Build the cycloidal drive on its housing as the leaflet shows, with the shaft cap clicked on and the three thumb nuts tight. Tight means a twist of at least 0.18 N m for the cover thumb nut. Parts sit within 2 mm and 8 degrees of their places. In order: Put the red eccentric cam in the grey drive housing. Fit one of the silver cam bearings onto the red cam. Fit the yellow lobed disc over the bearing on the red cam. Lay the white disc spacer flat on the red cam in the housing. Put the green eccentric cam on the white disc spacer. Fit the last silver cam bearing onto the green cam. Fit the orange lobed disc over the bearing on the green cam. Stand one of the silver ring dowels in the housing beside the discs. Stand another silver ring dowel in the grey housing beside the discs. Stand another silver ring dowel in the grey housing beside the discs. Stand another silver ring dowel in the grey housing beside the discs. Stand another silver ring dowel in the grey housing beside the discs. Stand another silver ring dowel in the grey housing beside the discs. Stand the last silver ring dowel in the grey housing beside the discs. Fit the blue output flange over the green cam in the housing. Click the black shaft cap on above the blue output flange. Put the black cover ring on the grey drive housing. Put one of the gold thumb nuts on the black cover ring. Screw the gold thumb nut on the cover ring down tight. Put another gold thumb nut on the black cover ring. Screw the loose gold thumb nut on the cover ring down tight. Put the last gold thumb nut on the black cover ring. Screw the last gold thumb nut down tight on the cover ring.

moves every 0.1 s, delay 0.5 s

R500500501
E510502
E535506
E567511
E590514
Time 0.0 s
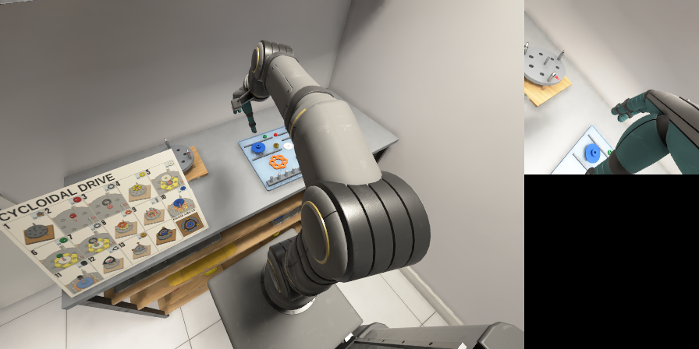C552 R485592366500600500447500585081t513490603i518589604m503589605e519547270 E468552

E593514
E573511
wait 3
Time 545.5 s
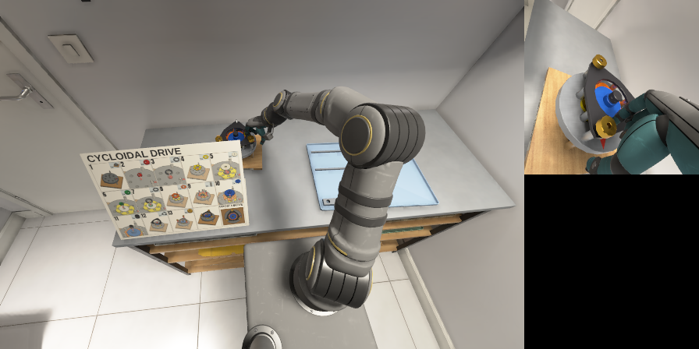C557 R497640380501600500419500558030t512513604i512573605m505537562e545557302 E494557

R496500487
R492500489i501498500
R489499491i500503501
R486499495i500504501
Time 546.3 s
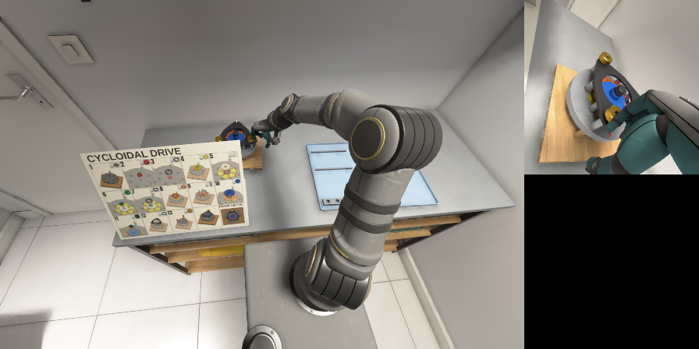C557 R500640375501600500419500559023t512513604i513560604m505537562e546554298 E494557

R496500512i499507501
R501500514
R505500514i498503500
R510500513
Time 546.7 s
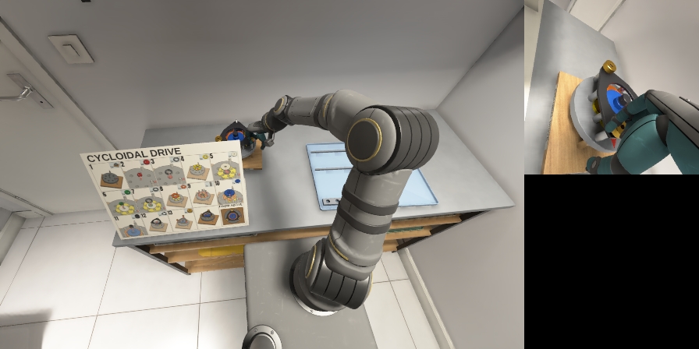C557 R496640374501600500419500558024t512513604i514561605m505537562e544554298 E494557

R513500509i499498499
R515500505i500496499
R515499502i500494500
Ri500492500
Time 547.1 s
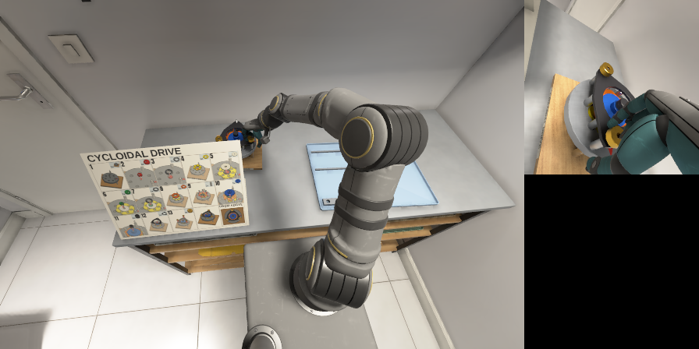C557 R494640377501600500419501558027t512513604i513569606m505537562e544555301 E494557

Ri501490500
R503500499i502490500
hold
hold
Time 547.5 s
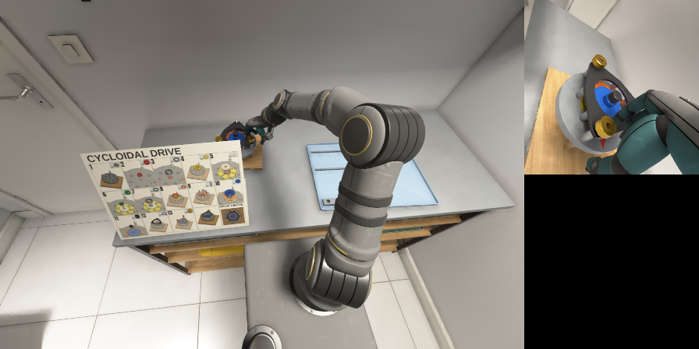C557 R497640380501600500419500558029t512513604i512573605m505537562e545557302 E494557

R501500499
R504500497i501499500
R507500495
R507499492
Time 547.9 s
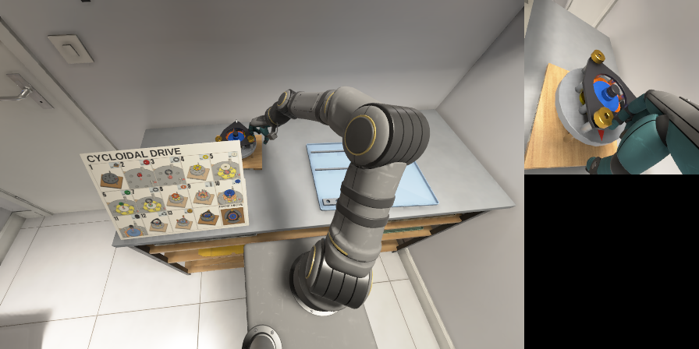C557 R499640380501600500419500559026t512513604i512565605m505537562e546557302 E494557

R505499489i501500500
R501499488
R497500488i500501500
R493500489i500502500
R488500491
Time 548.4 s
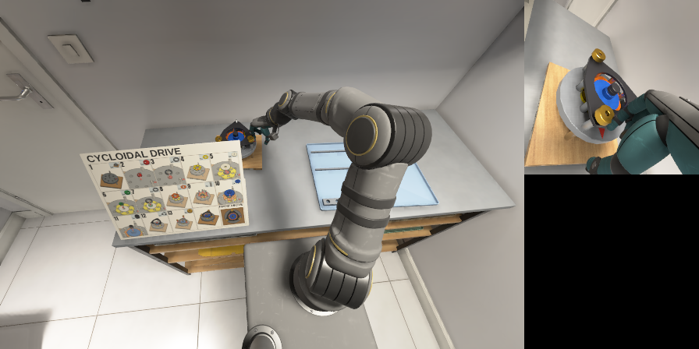C557 R500640379501600500419500559025t512513604i513564605m505537562e546556301 E494557

R485500494i500503500
R484500498i500504501
R485500503i500506501
R487501506i500507501
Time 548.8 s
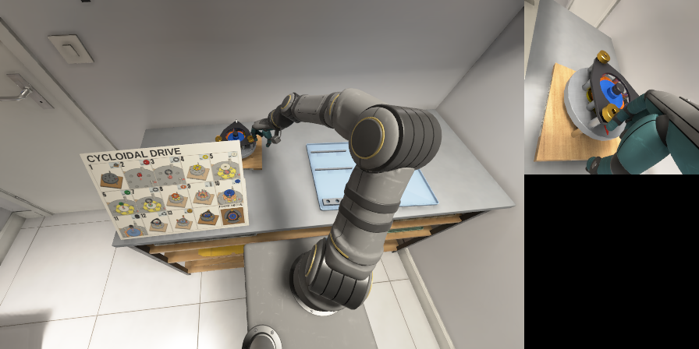C557 R501640376501600500419500559025t512513604i513563605m505537562e547555299 E494557

R490500510i499508500
R495500513i499508500
R500500514i499507500
R505500514
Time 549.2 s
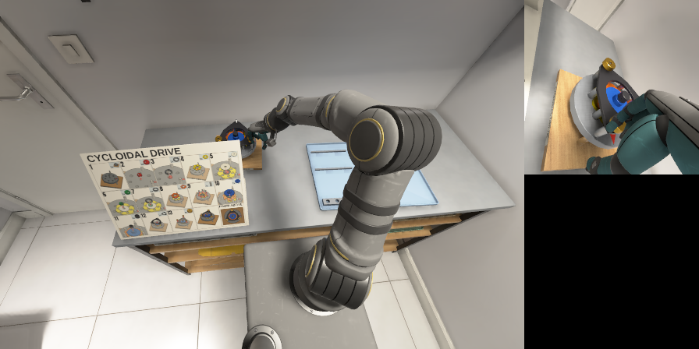C557 R497640374501600500419500558023t512513604i513561605m505537562e545554298 E494557

R509500513i498502500
R512499510i499499500
R514499506i499496500
R516499502i500494500
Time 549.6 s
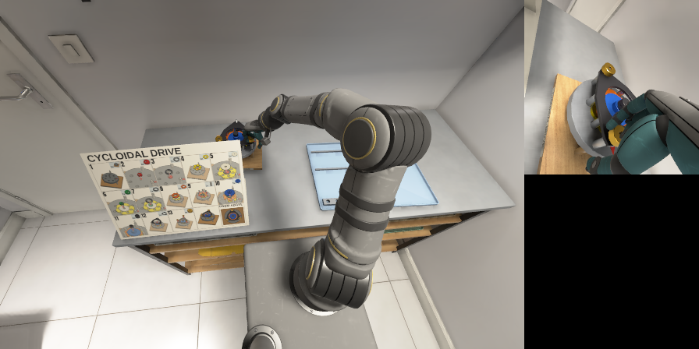C557 R494640375501600500419501558026t512513604i514566605m505537562e544555300 E494557

R515500498i500493500
R514500495i501491500
R510500491i501490500
R506500488i502491500
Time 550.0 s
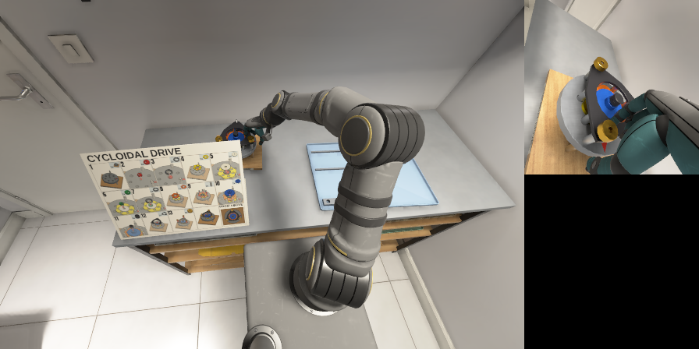C557 R496640379501600500419501558029t512513604i512573605m505537562e544557302 E494557

R500499487
R497500488
R492500489i500501500
R489500492i500503500
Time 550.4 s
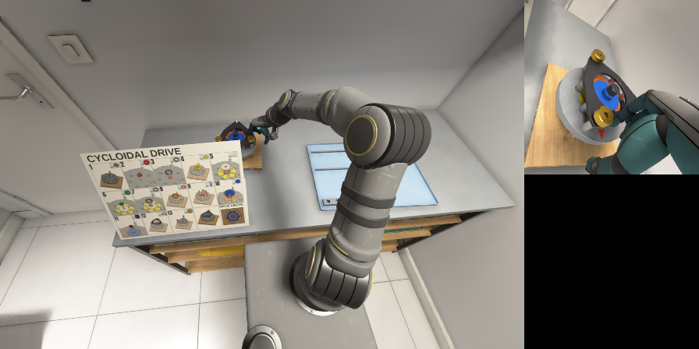C557 R500640380501600500419500559028t512513604i511570605m505537562e546556301 E494557

R486500494i500504500
R485499498i500505500
R486500502i499507500
R487500506i499508500
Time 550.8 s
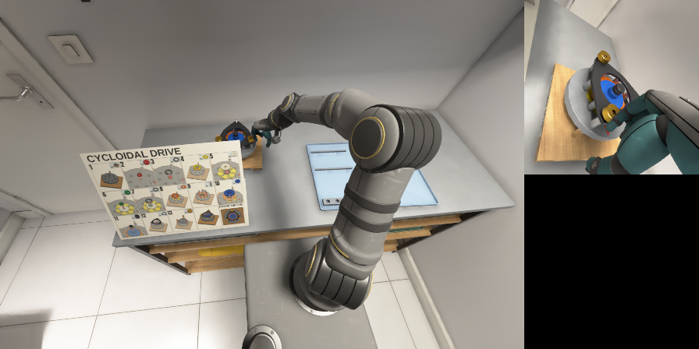C557 R501640376501600500419500558024t512513604i513562605m505537562e547555299 E494557

R491500510i499508500
R495500513i499508500
R500500514i499507500
R505500514
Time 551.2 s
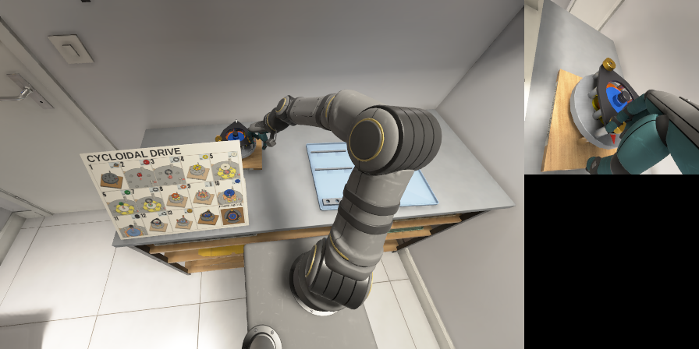C557 R497640374501600500419500558023t512513604i513561605m505537562e545554298 E494557

R510500513
R512500510i499499501
Ri499496501
R506499503i500494501
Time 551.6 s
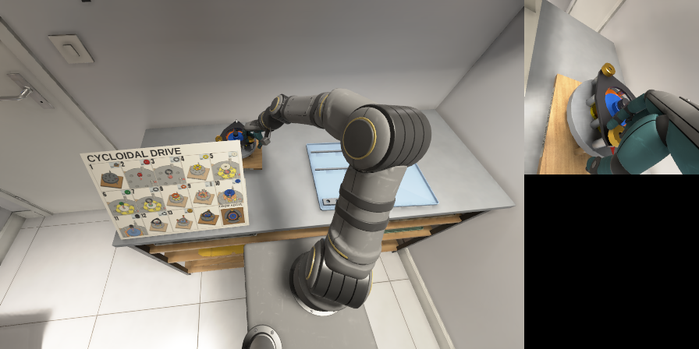C557 R494640375501600500419501558026t512513604i513566605m505537562e544555300 E494557

Ri500492500
Ri501492500
Ri501491499
Ri501490499
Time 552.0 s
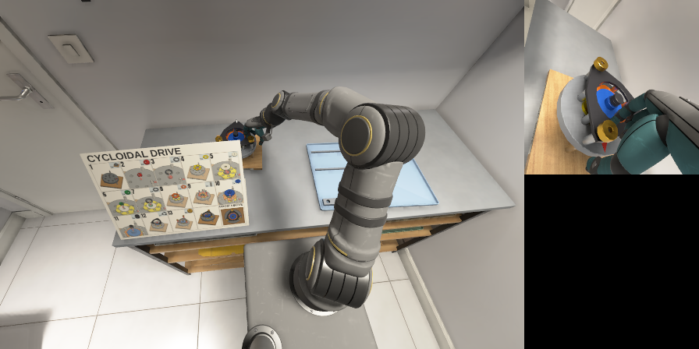C557 R496640379501600500419500558030t512513604i512573605m505537562e544557302 E494557

Ri501489499
Ri502489499
Ri502489499
R503500499i502488499
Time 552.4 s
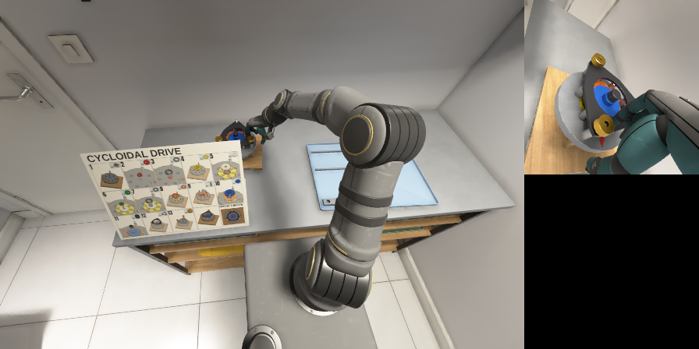C557 R497640380501600500419500558029t512513604i512572606m505537562e545557302 E494557

R508501498i502488499
R512501497i502487499
R513501494
R511501491i502488499
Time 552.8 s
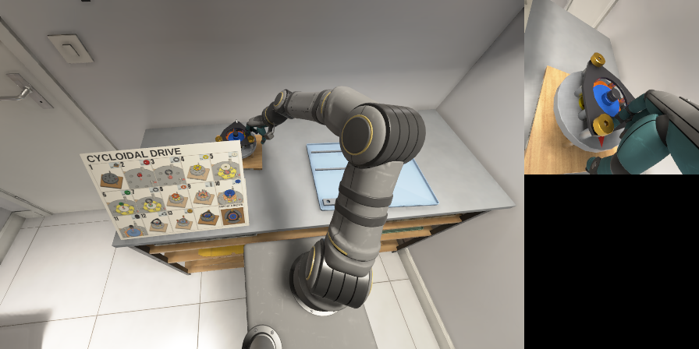C557 R495640379501600500418500558028t512513604i511570605m505537562e544556302 E494557

R507500489i502494500
R503500488i501499500
R500500488i500505501
R496500489i499508501
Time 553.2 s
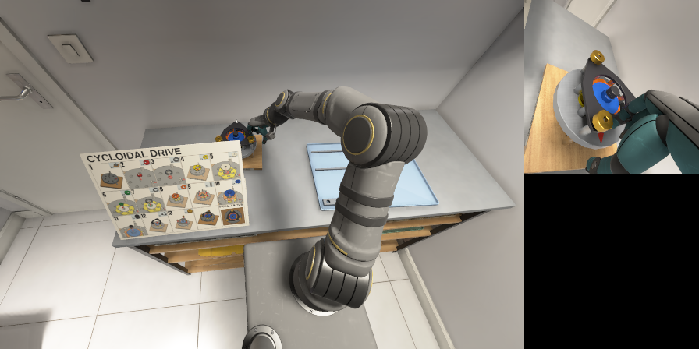C557 R497640380501600500419500558027t512513604i512567605m505537562e544556302 E494557

R492499490i499508501
R488500493i499506500
R485500496i499506500
R485500500i499507500
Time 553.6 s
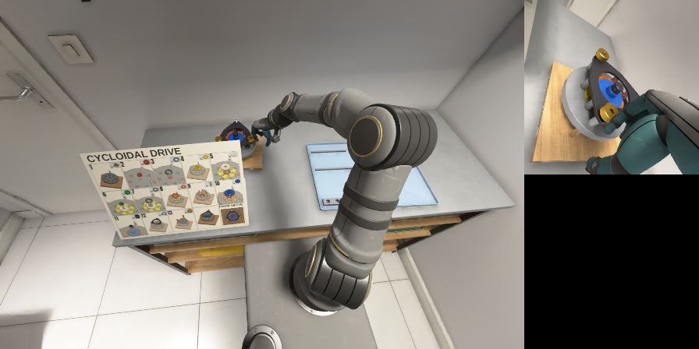C557 R501641377501600500419500559021t512513604i514556605m505537562e547556300 E494557

R486500504i499509500
R488500508i499510500
R492500512i499510500
R497500514i499508500
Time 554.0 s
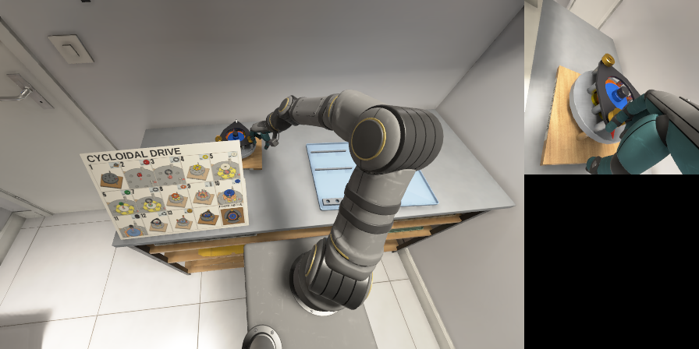C557 R499641374501600500419500559023t512513604i513561605m505537562e546554298 E494557

R502500514i499506500
R507500513
R510500511i499499500
R513499508i499497500
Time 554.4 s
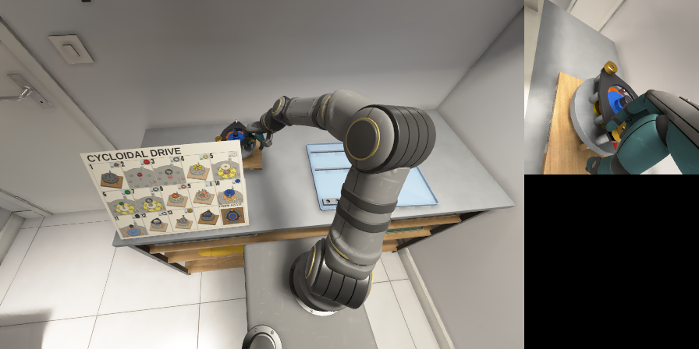C557 R495641374501600500419500558025t512513604i513563605m505537562e544555299 E494557

R515499505i499495500
R515499500i500494501
R514500496i501492501
R511500493i502492500
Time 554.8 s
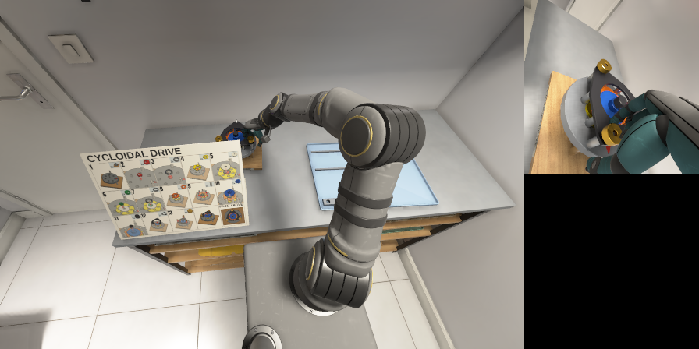C557 R494641378501600500419501558029t512513604i512572605m505537562e544556302 E494557

R508500490i502491500
R503500488i502492500
R499500486
R494500487
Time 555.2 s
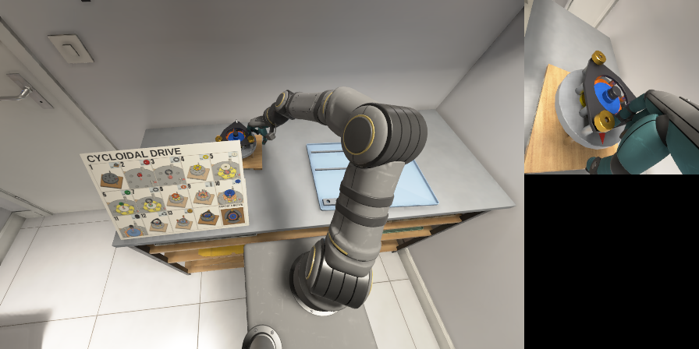C557 R498641380501600500419500558029t512513604i511572605m505537562e546557302 E494557

R490500489i501500500
R488500493i501502500
R486500497i500503500
R486500500i500505500
